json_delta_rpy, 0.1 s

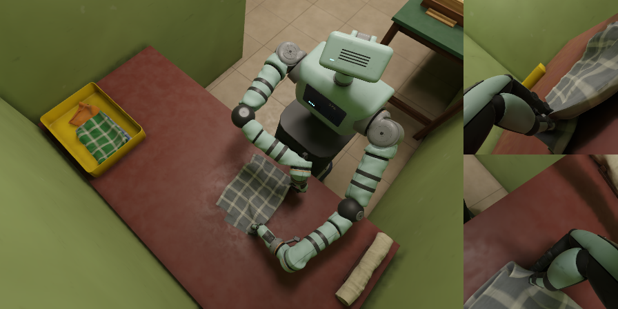R 355 119 47, 2 -43 -90, -5 90 -43, 0, tips 8 31 105, 16 39 104, 2 42 106. L 603 132 47, 2 -50 -87, -5 86 -50, 0, tips 13 -29 106, 20 -41 105, 2 -40 106. Base. Camera 806 182 1178, -29 -28 -91, -72 69 1

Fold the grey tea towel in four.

{"right": {"position": {"x": -0.6, "y": 6.1, "z": -2.6}}, "left": {"position": {"x": -0.4, "y": 6.2, "z": -2.5}, "grip": 0.01}}
